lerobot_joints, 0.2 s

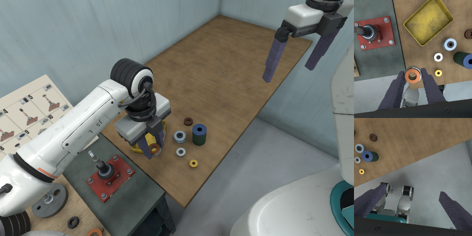R joints 151 27 -122 87 -39 97 -133, 410 -161 316, 0 0 -100, 0 -100 0, 128. L joints 129 55 -108 113 -64 95 -95, 387 251 176, 0 0 -100, 50 -87 0, 39. Torso joints 307. Base. Camera 95 249 658, 61 -16 -78, -31 -95 -6
{"right_j1.pos": 150.9, "right_j2.pos": 27.2, "right_j3.pos": -122.5, "right_j4.pos": 86.7, "right_j5.pos": -39.0, "right_j6.pos": 96.9, "right_j7.pos": -133.3, "right_grip.pos": 100, "left_j1.pos": 129.3, "left_j2.pos": 55.4, "left_j3.pos": -108.1, "left_j4.pos": 112.8, "left_j5.pos": -64.3, "left_j6.pos": 95.3, "left_j7.pos": -95.2, "left_grip.pos": 30, "t1.pos": 306.8, "forward.pos": 0.0, "left.pos": 0.0, "turn_left.pos": 0.0}

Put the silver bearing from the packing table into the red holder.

{"right_j1.pos": 150.9, "right_j2.pos": 27.2, "right_j3.pos": -122.5, "right_j4.pos": 86.5, "right_j5.pos": -39.0, "right_j6.pos": 97.0, "right_j7.pos": -133.3, "right_grip.pos": 100, "left_j1.pos": 132.1, "left_j2.pos": 57.5, "left_j3.pos": -107.7, "left_j4.pos": 106.6, "left_j5.pos": -63.8, "left_j6.pos": 101.5, "left_j7.pos": -102.0, "left_grip.pos": 23, "t1.pos": 306.1, "forward.pos": -0.1, "left.pos": 0.0, "turn_left.pos": 0.0}
